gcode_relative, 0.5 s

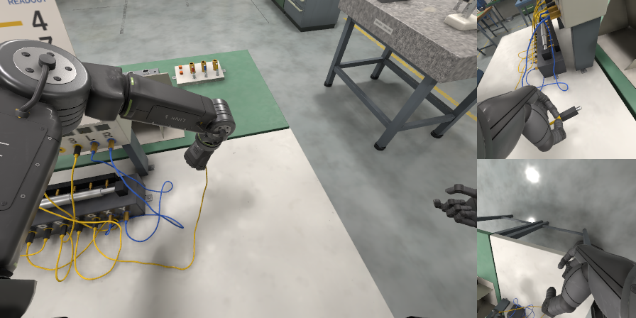R 358 -440 234, 36 92 -16, 1 -17 -98, 23, tips 14 15 90, 14 64 92, 6 37 63, -8 34 55, -18 33 50. L 533 106 141, 40 -13 -91, 49 -81 33, 0, tips 14 -30 91, 16 -43 91, 5 -38 53, -9 -36 47, -18 -35 43. Base. Head 0 53. Camera 128 -3 672, 60 0 -80, 0 -100 0

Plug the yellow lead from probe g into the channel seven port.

T1 G91 G1 X0.0 Y0.0 Z0.0 A0.0 B0.0 C0.0 S23.5
T2 G91 G1 X-85.0 Y-57.4 Z43.7 A-13.8 B1.9 C-4.0 S0.0
